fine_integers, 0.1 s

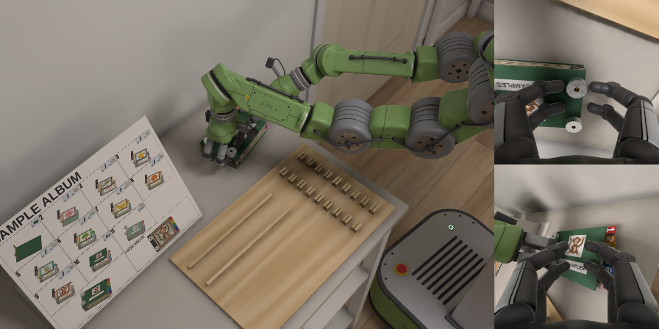R 577 423 71, 33 77 -54, 50 -63 -60, 22, tips 18 -19 147, 18 19 146, -18 19 147, -18 -19 146. L 533 535 36, 0 0 -100, -38 93 0, 33, tips 18 24 131, 18 -25 130, -18 -24 130, -18 24 131. Base. Camera -231 1064 1236, 47 -37 -80, -63 -78 -1
57690,42335,7147,-21797,-4187,-6854,2218,1848,-1896,14652,1842,1922,14645,-1842,1902,14664,-1842,-1921,14637,53336,53488,3566,6019,-30812,-70,3269,1797,2417,13065,1842,-2452,13037,-1842,-2405,13040,-1842,2406,13083,0,0,0

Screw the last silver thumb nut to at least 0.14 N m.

57587,42213,6308,-21868,-4198,-6790,2179,1848,-1857,14649,1842,1930,14640,-1842,3511,14975,-1842,-1931,14632,53366,53658,3533,7884,-30373,-56,3312,1795,2410,13066,1842,-2441,13045,-1842,-2388,13044,-1842,2417,13075,5,4,3
